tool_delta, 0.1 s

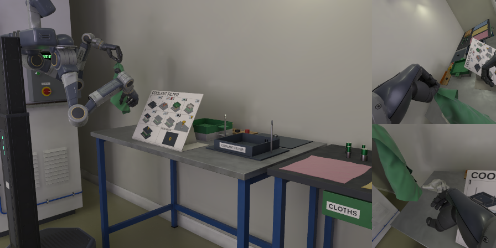R -353 209 1946, -53 70 47, 66 0 75, 29, tips 15 25 125, 21 69 125, 4 69 125, -12 69 122, -28 71 109. L -412 -25 2138, 42 91 -4, -90 42 10, 0, tips 17 -46 120, 22 -52 126, 5 -43 123, -12 -47 122, -27 -49 109. Base. Camera 1270, 0 17 99, 100 1 0

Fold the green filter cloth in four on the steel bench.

R499500500500500500499t500500500m500501499r500501500l500501500 L492522525500500500500t504470481i495528485m500508494 B500500500
